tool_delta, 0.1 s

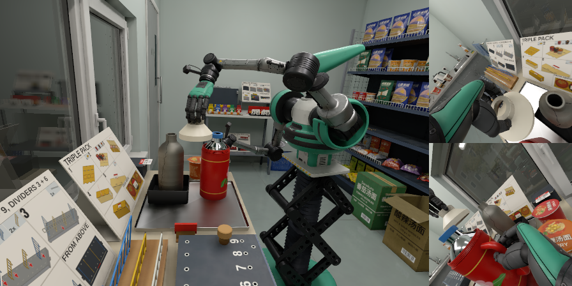R 15 360 1051, 9 13 -99, -100 0 -9, 4, tips 15 37 124, 21 56 125, 4 56 125, -12 57 122, -27 60 109. L -60 164 871, 0 100 0, 36 0 93, 50, tips 16 -15 124, 22 -80 126, 4 -81 125, -12 -73 122, -28 -75 109. Base. Camera 519, 2 28 96, 100 -6 0

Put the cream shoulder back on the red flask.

R500500500500500500499t500500500i500500500r500501500l499499500 L481551480500499481485t504457486i499529493m501517496r500503499l500500500 B500500500
